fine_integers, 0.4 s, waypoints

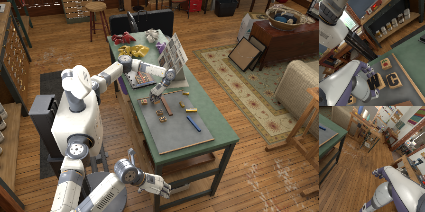R 403 -382 269, 0 0 -100, 100 0 0, 96, tips 15 -12 123, 21 106 124, 4 106 125, -13 107 122, -28 104 102. L 464 399 78, 0 0 -100, 91 41 0, 37, tips 15 -20 124, 24 -72 125, 6 -72 125, -9 -41 58, -21 -40 52. Base. Camera 363 -861 1249, 7 71 -70, 100 -7 3
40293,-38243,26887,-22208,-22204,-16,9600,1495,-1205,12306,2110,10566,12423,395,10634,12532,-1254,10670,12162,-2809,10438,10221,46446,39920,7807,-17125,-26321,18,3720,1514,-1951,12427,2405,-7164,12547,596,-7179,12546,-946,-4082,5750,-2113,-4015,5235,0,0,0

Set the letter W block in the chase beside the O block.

40251,-38133,26946,-22216,-22212,-1,9600,1492,-1200,12307,2113,10562,12425,393,10631,12533,-1256,10666,12164,-2810,10436,10223,43734,46932,8615,-9183,-29929,502,2238,1664,-3705,12061,2291,-6171,12338,626,-6300,12231,-1051,-4159,5663,-2123,-4117,5151,2,-1,0
